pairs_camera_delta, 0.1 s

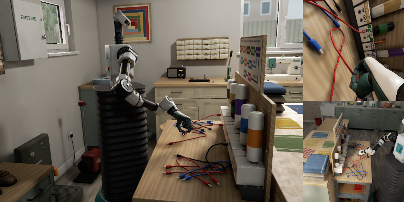R 200 195 1520, 0 93 -37, 100 -3 -6, 0, tips 18 43 106, 19 58 107, 6 46 62, -10 43 56, -23 42 51. Base. Camera 593, -4 -97 -22

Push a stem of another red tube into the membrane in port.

position x=+28 y=-4 z=+4 rotation rx=+0.4 ry=-11.2 rz=-2.6 thumb thumb_x=+5 thumb_y=+25 thumb_z=-21 index index_x=+6 index_y=-24 index_z=-18 middle middle_x=+0 middle_y=+0 middle_z=+0 ring ring_x=+0 ring_y=+0 ring_z=+0 little little_x=+0 little_y=+0 little_z=+0 | base forward=+0 left=+0 turn_left=+0.0
